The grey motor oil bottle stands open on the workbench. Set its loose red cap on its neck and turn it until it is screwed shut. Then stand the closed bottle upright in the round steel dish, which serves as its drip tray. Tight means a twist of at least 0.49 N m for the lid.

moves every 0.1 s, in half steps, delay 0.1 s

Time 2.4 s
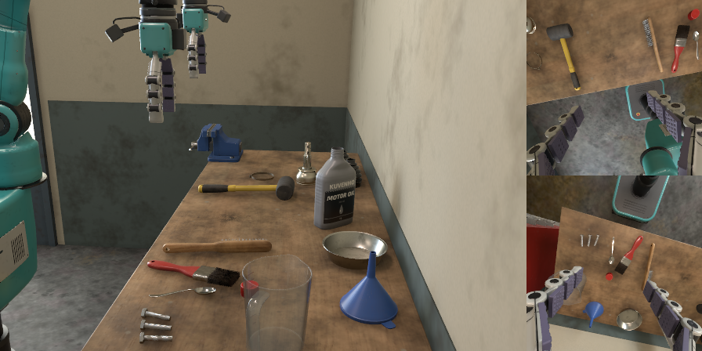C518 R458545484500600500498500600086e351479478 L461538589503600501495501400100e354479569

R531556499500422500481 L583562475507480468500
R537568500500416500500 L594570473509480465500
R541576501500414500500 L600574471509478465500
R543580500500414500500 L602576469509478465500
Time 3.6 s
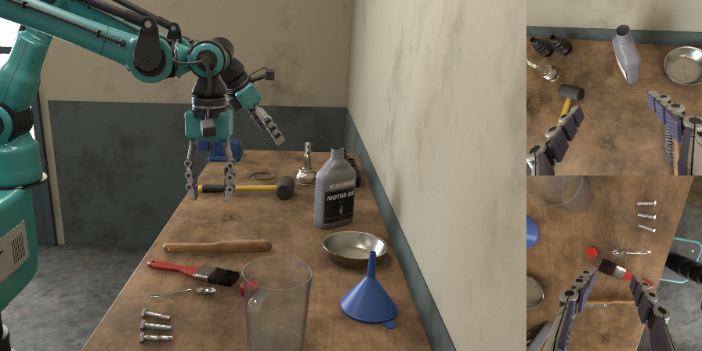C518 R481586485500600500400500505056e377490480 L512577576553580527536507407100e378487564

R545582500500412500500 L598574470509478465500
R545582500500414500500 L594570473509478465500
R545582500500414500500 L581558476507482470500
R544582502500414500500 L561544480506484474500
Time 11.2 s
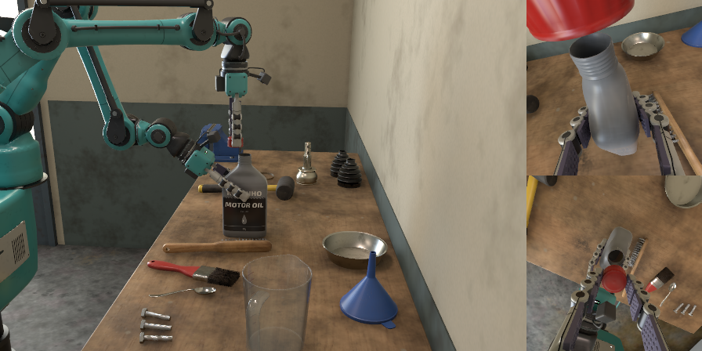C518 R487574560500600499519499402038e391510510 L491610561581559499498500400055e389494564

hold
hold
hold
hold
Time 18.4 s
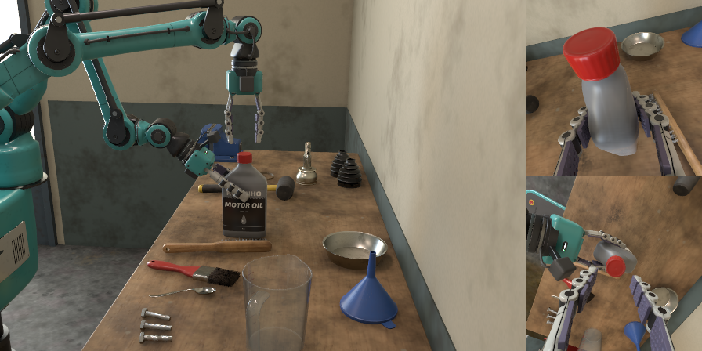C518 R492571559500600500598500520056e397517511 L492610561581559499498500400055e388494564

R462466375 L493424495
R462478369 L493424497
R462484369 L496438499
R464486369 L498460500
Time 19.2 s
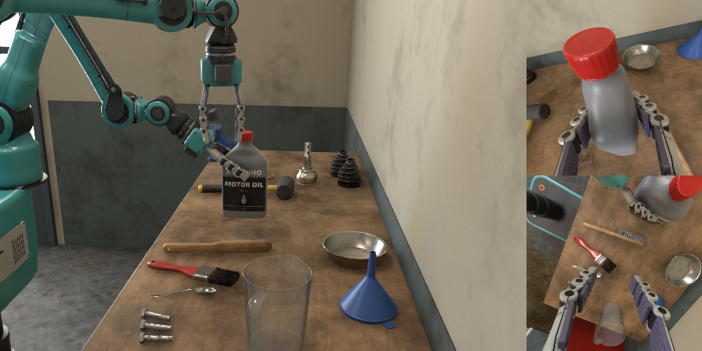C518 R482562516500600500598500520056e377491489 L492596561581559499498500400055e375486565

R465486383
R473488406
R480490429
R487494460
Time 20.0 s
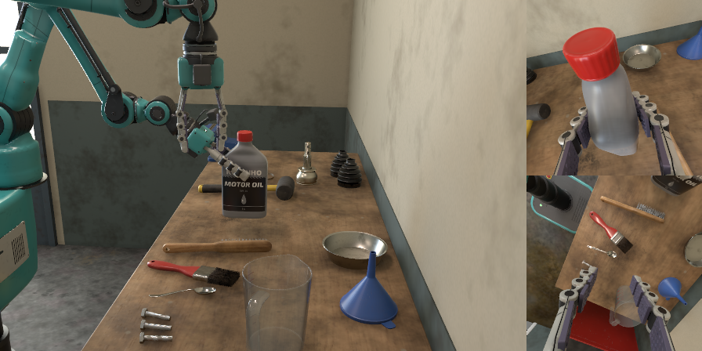C518 R475560491500600500598500520056e369486481 L492596561581559499498500400055e375486565

hold
hold
hold
R496496501
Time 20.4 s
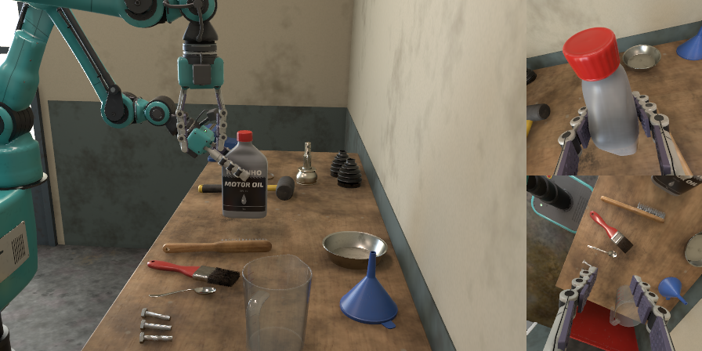C518 R475560491500600500598500520056e369486481 L492596561581559499498500400055e375486565

hold
R496496501
hold
hold
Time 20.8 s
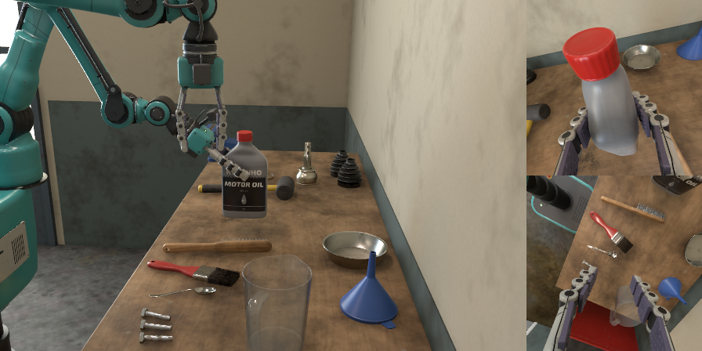C518 R475560491500600500598500520056e368486481 L492596561581559499498500400055e375486565

L510492492
L529492483
L560492468
L584494456
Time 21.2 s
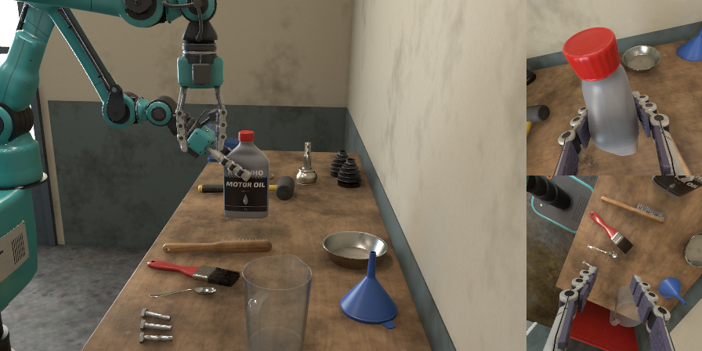C518 R475560491500600500598500520056e369486481 L493596560581559499498500400055e376486564

L603494446
L610492442
L613490439
L615490439
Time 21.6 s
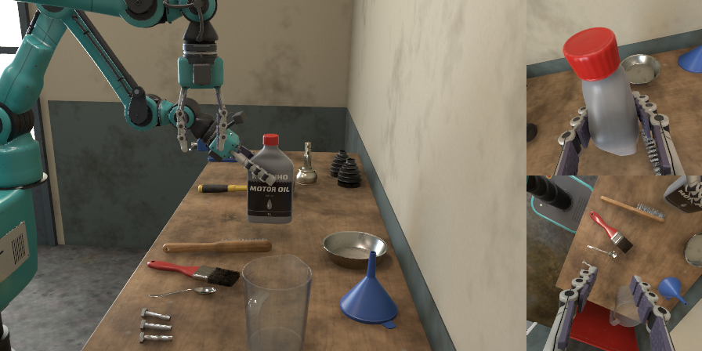C518 R475560491500600500598500520056e369486481 L511596552581559499498500400055e385492561

L617490439
L617490439
L617490439
L615490439
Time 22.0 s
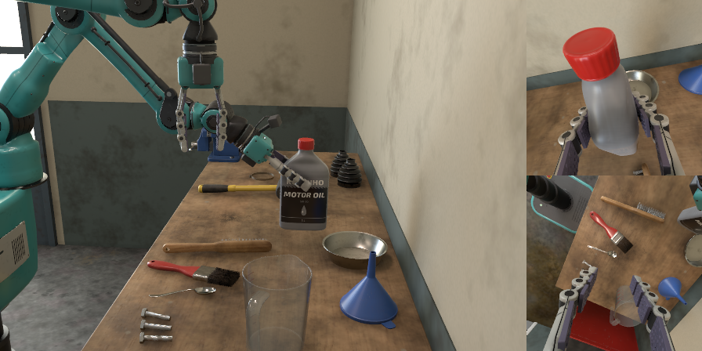C518 R475560491500600500598500520056e368486481 L532596542580559499499500400055e396501556

L610490442
L601490446
L579496458
R496496501 L551504472
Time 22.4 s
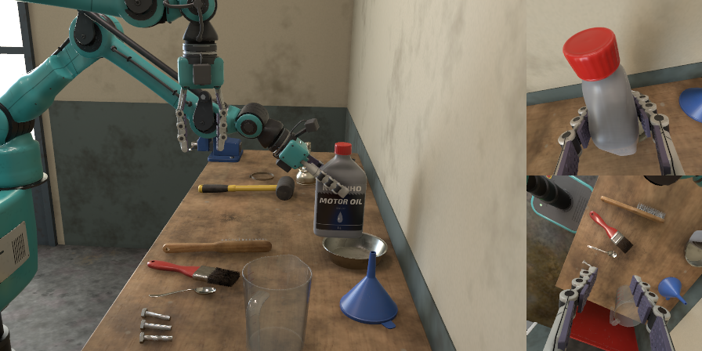C518 R475560491500600500598500520056e368486481 L552596532580559499498500400055e407514552

L526504486
hold
hold
hold
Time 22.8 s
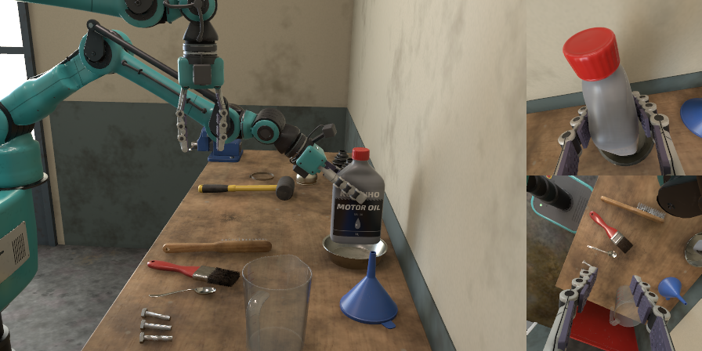C518 R475560491500600500598500520056e368486481 L560598528581559499498500400055e411521550

hold
hold
L496508501
L497524503
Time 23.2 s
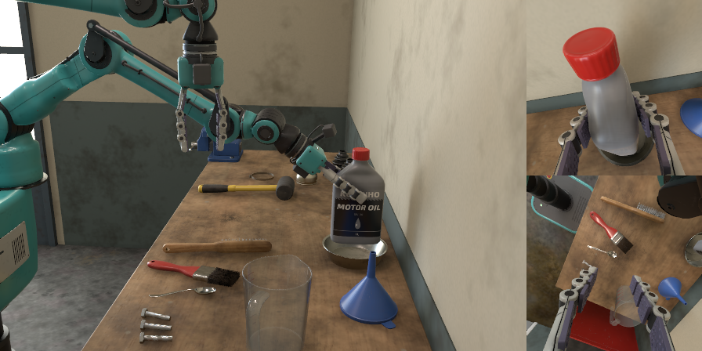C518 R475560491500600500598500520056e368486481 L560598528581559499498500400055e411521550

L498540502
L498546502
L496540501
L496528501
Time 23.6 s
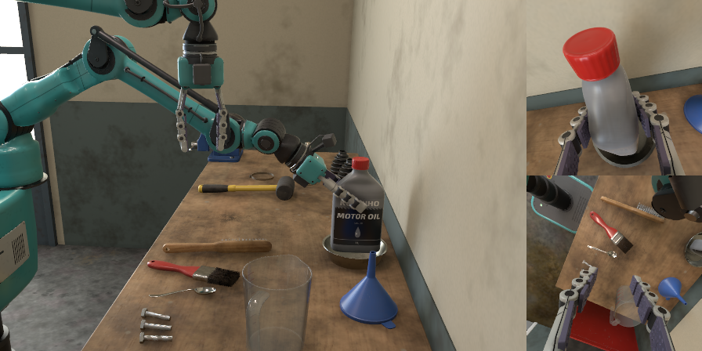C518 R475560491500600500598500520056e368486481 L560605529581559499498500400055e413525550

L494512499
hold
hold
hold
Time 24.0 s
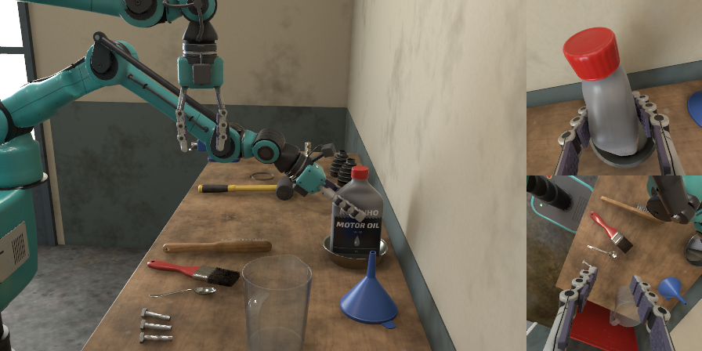C518 R475560491500600500598500520056e368486481 L560609529581559499498500400055e415527549

hold
L498498500500500500532
hold
hold
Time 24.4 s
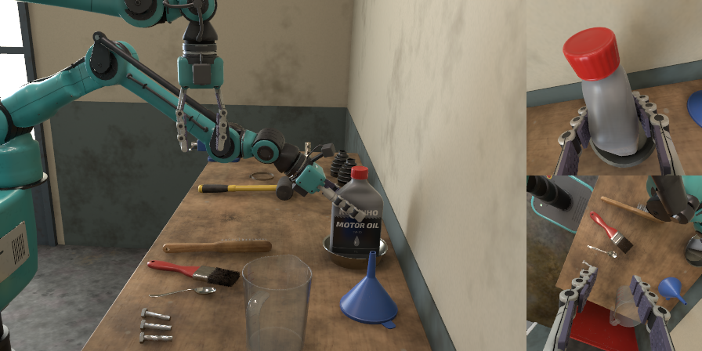C518 R475560491500600500598500520056e368486481 L560609529581559499498500400057e415527549

hold
hold
hold
L490490500
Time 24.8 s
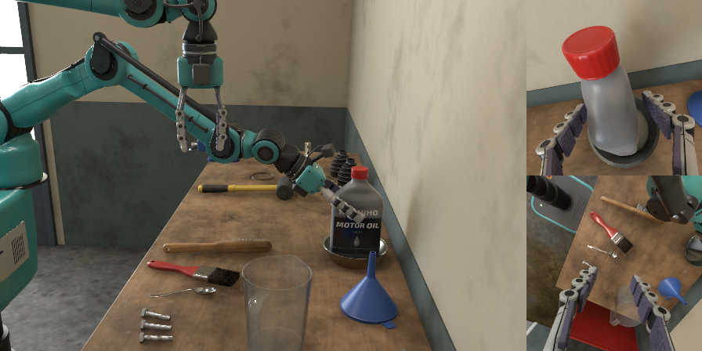C518 R475560491500600500598500520056e368486481 L560609529581559499498500400088e415528549

L478480501
L455464500
L429446502
L410434502
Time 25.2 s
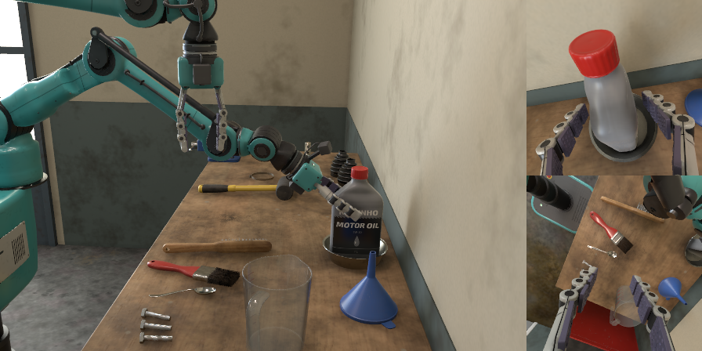C518 R475560491500600500598500520056e368486481 L557607529581559499498500400088e413524550

L402428502
L410434502
L429446502
L453464502
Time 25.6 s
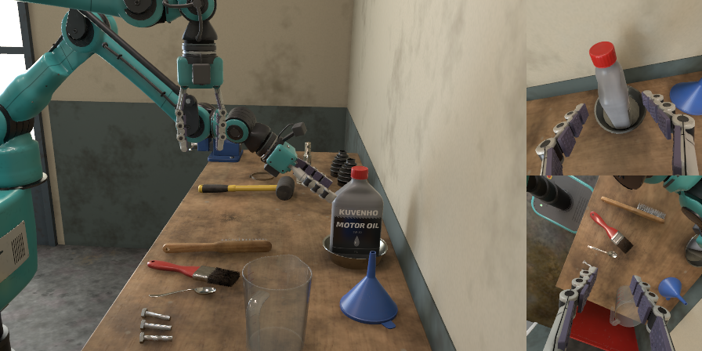C518 R475560491500600500598500520056e368486481 L541596529581559499498500400088e402507551

L476480501
hold
hold
hold
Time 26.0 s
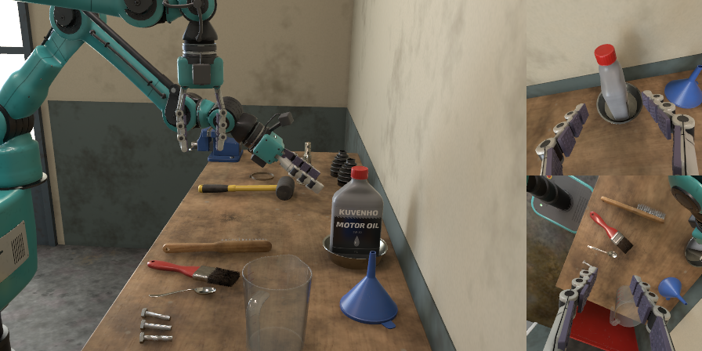C518 R475560491500600500598500520056e369486481 L535592529581559499498500400088e397502551

hold
hold
hold
hold
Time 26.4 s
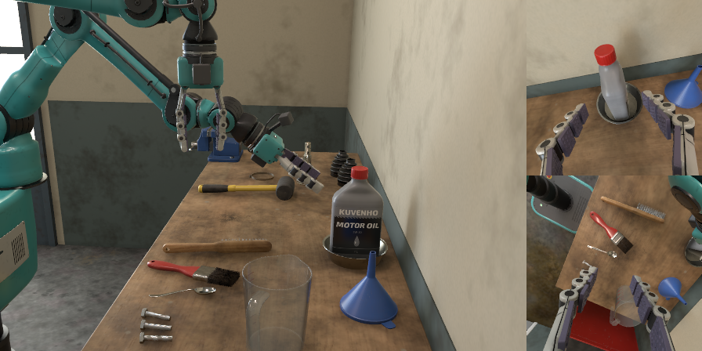C518 R475560491500600500598500520056e369486481 L535592529581559499498500400088e397502551

hold
hold
hold
hold
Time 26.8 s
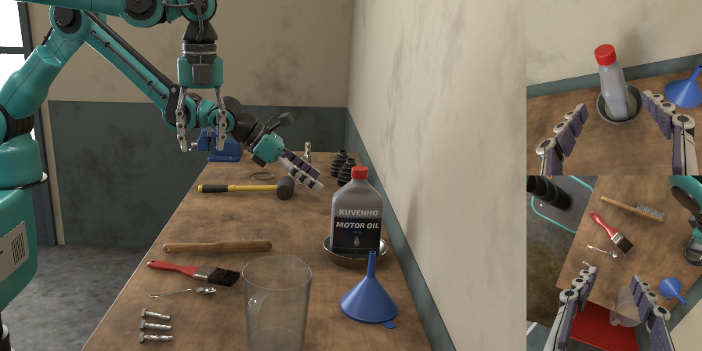C518 R475560491500600500598500520056e369486481 L535592529581559499498500400088e397502551

done
